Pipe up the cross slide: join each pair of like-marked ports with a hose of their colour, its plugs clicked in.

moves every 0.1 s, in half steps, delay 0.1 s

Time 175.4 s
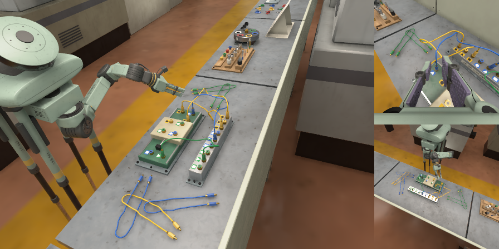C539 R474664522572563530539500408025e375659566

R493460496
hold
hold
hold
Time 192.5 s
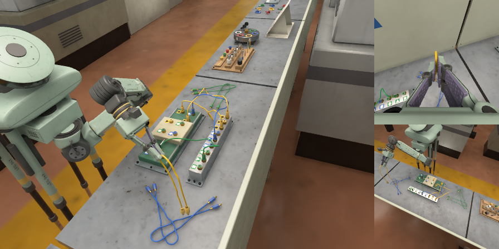C539 R468635380558565451432507427003e435646484

hold
hold
hold
hold
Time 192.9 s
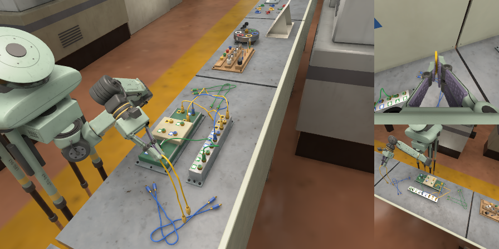C539 R468635380558565451432507427003e435646484

hold
hold
hold
hold
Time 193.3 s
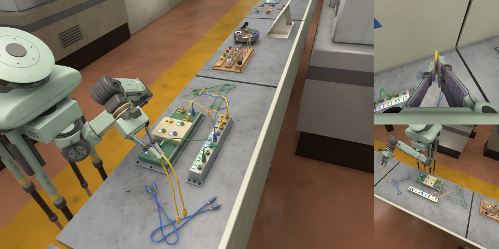C539 R468635380558565451432507427003e435646484

hold
hold
hold
hold
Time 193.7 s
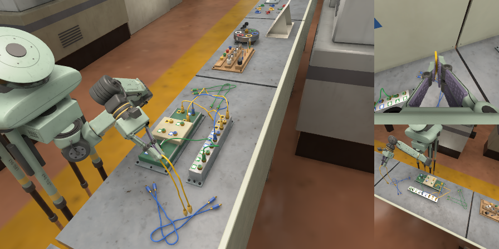C539 R468635380558565451432507427003e435646484

hold
hold
hold
hold
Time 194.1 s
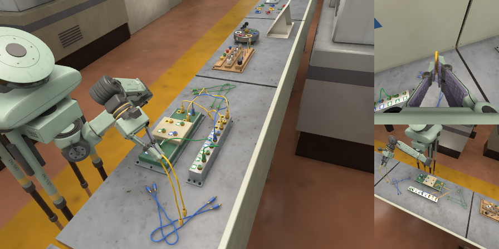C539 R468635380558565451432507427003e435646484

hold
hold
hold
hold
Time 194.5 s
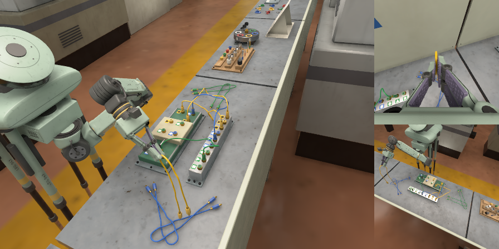C539 R468635380558565451432507427003e435646484

hold
hold
hold
R527494496494492503500
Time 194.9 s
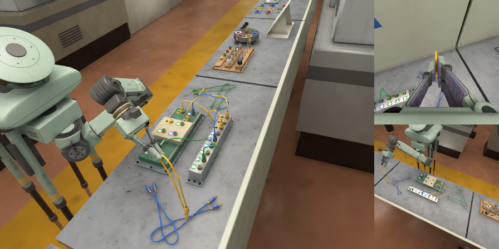C539 R468635380558565451432507427003e435646484

R555488495490484506500
R581486495486478509500
R597490501483474507500
R607494511483472507500
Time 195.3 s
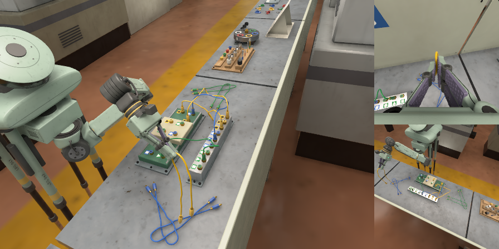C539 R483633379561564454443496418003e436645480

R609498521483470507500
R604502534486470506500
R599504547487472504500
R589504562487474502500
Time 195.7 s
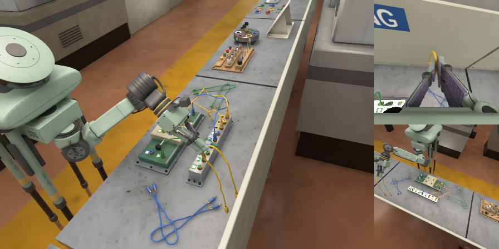C539 R506633385567563461462484409003e438647477

R585506576490472502500
R574506583492474503500e500514518
R565506588493476501500e500516522
R558506593493476501500
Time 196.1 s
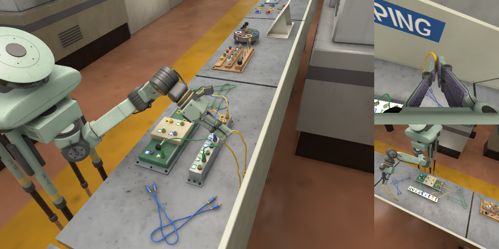C539 R521634400571563468478477405003e438649480

R555506598493476501500
R548508602496476500500
R546510603496476500500
R541512603493476501500
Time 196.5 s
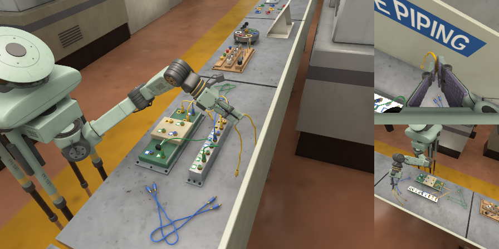C539 R532636421576562479495473404003e436651486

R538514601493476501500
R534520603491474500500
R531524602488472501500
R527532595486472506500
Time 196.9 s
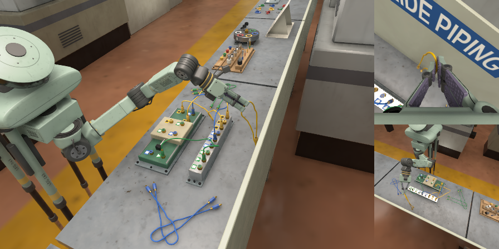C539 R541640446578561490515465407003e433654495

R522542579485472512500
R511558553487478520500
R501574532492486528500
R491588500494494533500
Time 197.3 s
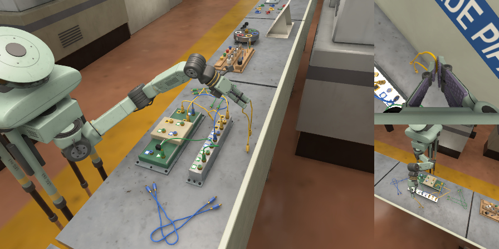C539 R544650458572569496533460415003e433657496

R481596472494498537500
R473594452495500536500
R469592443497502537500e526530466
R468590436498502535500
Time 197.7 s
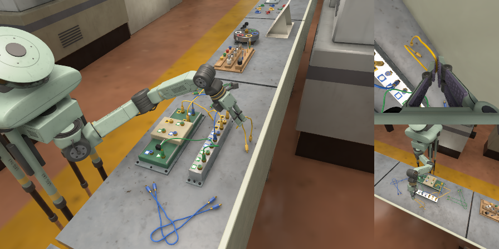C539 R540670452552585494544467417003e437661492

R470580437497502532500
R481548463497500519500
hold
hold
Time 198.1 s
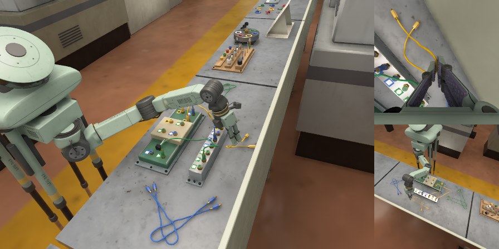C539 R534683442536593492549474417003e441666486

R500498500
hold
R497508494501500503500
R486538470500500513500
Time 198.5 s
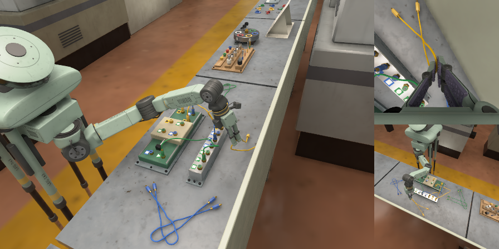C539 R534683442536593491549474417003e441666486

R474570446500500525500
R471586435501500532500
R468586436501500532500
R471582442501500528500
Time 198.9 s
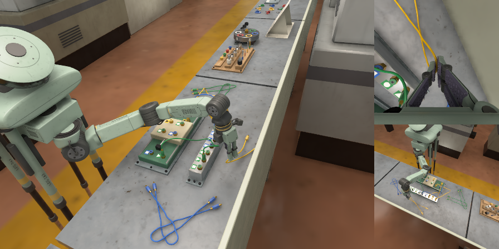C539 R529698431518598492553484417003e445671479

R476578451502500522500
R481570463
R486556475
R491544486
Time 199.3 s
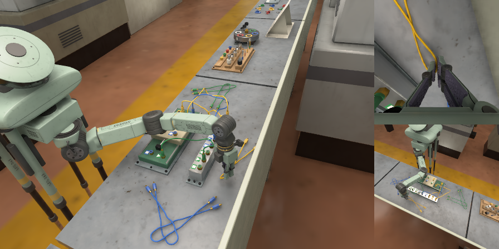C539 R524714421505600494554492416003e448677471

R496534491499500502539
R500516496
hold
R500494500
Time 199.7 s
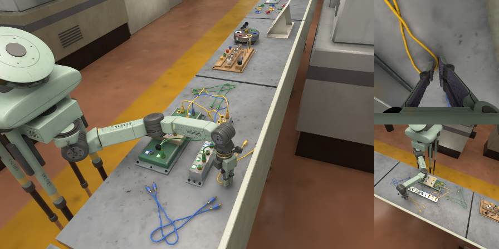C539 R523720420505600493555492417014e448682472

R500492500
R500486500
R500476500
R500456500
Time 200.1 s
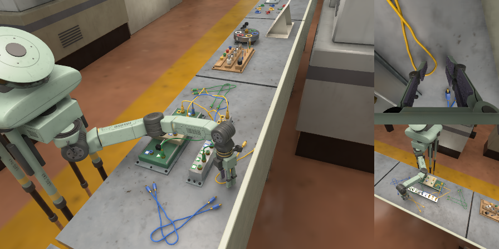C539 R523718420505600493554492417042e448681472

R500442500
R499434502
R500442500e498456487
R500464500e497468494
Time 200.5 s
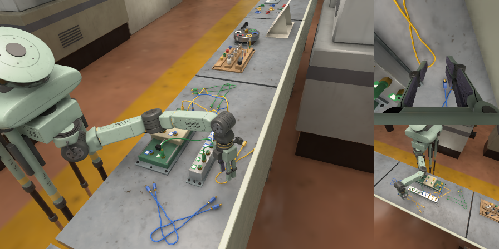C539 R523704420505600493554491417042e448672469

Re499488497
hold
hold
R498480499501506498482
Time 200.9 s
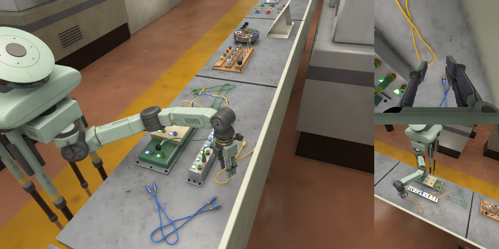C539 R523703420505600493554492417042e448670469

R498464499504512497500
R498460499506524497500e494462490
R498472499509532496500e491462495
R496480498510536494500
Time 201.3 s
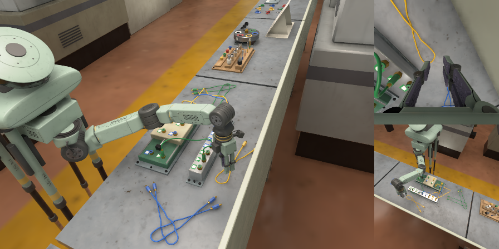C539 R523696419507600496540494409024e447664467

R495482497511538497500
R495486497511536497500
R496490495511536497500
R496492495513536498500
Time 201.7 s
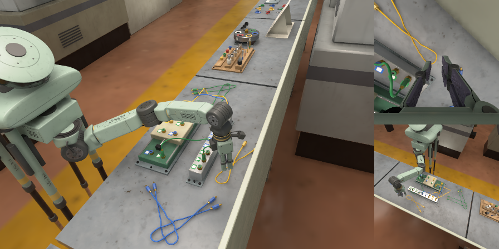C539 R522693419509600501517500401024e446661467

R497492494513536498500
R495496493513538498500
R493498492512536499500
R494500490513536500500
